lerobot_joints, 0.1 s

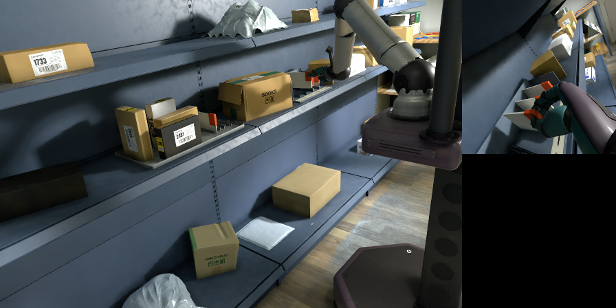R joints 21 52 -22 92 -7 -40 103, 657 -388 902, 96 7 -29, 7 -100 0, 6, tips 16 37 124, 24 58 125, 6 57 125, -10 43 56, -22 42 50. Torso joints 584. Base. Camera -293 1108 1258, 67 -64 -39, -72 -69 -10
{"j1.pos": 20.8, "j2.pos": 52.4, "j3.pos": -22.4, "j4.pos": 92.4, "j5.pos": -7.3, "j6.pos": -40.3, "j7.pos": 102.5, "grip.pos": 6, "thumb_x.pos": 15.6, "thumb_y.pos": 37.1, "thumb_z.pos": 124.4, "index_x.pos": 24.0, "index_y.pos": 58.2, "index_z.pos": 125.4, "middle_x.pos": 6.0, "middle_y.pos": 57.5, "middle_z.pos": 124.9, "ring_x.pos": -9.8, "ring_y.pos": 42.9, "ring_z.pos": 55.7, "little_x.pos": -22.1, "little_y.pos": 41.9, "little_z.pos": 50.4, "t1.pos": 584.5, "forward.pos": 0.0, "left.pos": 0.0, "turn_left.pos": 0.0}

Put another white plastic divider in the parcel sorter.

{"j1.pos": 22.1, "j2.pos": 55.5, "j3.pos": -21.8, "j4.pos": 84.3, "j5.pos": -9.0, "j6.pos": -35.0, "j7.pos": 103.9, "grip.pos": 0, "thumb_x.pos": 18.9, "thumb_y.pos": 58.2, "thumb_z.pos": 116.4, "index_x.pos": 22.0, "index_y.pos": 48.0, "index_z.pos": 121.4, "middle_x.pos": 5.5, "middle_y.pos": 48.0, "middle_z.pos": 120.4, "ring_x.pos": -9.9, "ring_y.pos": 43.2, "ring_z.pos": 55.6, "little_x.pos": -21.5, "little_y.pos": 41.1, "little_z.pos": 50.8, "t1.pos": 584.3, "forward.pos": 0.0, "left.pos": 0.1, "turn_left.pos": 0.0}
